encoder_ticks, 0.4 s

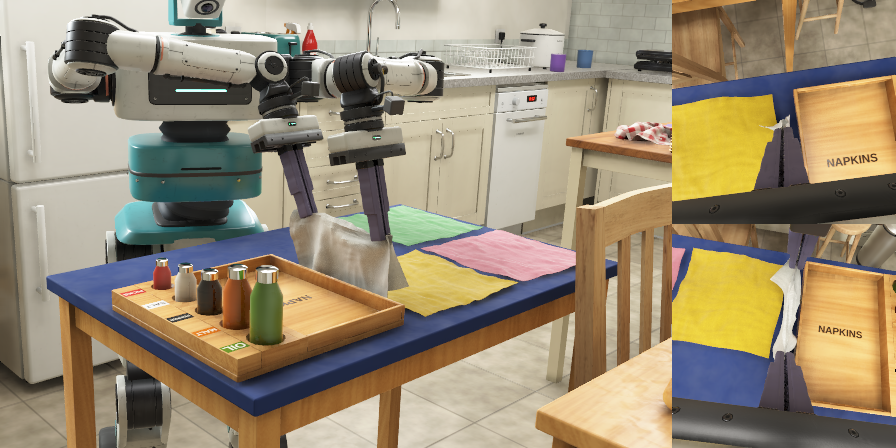R joints 105 -3 -97 95 -102 73 75, 441 145 126, 40 20 -89, 45 -89 0, 2. L joints 95 34 -88 80 79 -91 -107, 599 225 124, 24 12 -96, 45 -89 0, 2. Torso joints 244. Base. Camera 1791 -220 480, -92 29 -26, 29 96 3
3240,2013,949,3126,890,2881,2901,2,3133,2433,1041,2963,2942,1017,830,2,244,0,0,2048

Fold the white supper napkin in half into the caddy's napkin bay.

3230,2077,934,3165,876,2865,2881,1,3134,2364,1020,2901,2939,1040,834,0,243,0,0,2048
